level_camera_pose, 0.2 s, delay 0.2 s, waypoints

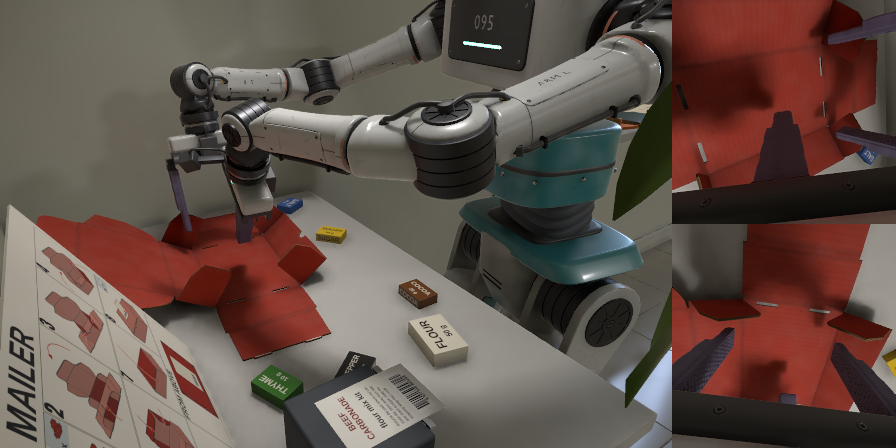R -232 381 841, 13 98 -17, 90 -4 43, 120. L -174 382 761, -20 88 43, -37 -47 80, 0. Base. Camera 1256, -1 43 90, 100 2 0
R442595460513598483590496543120 L456596440480588543463453580000 B500500500

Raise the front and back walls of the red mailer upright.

R439589460517598486590491543128 L454599442480588543463452579000
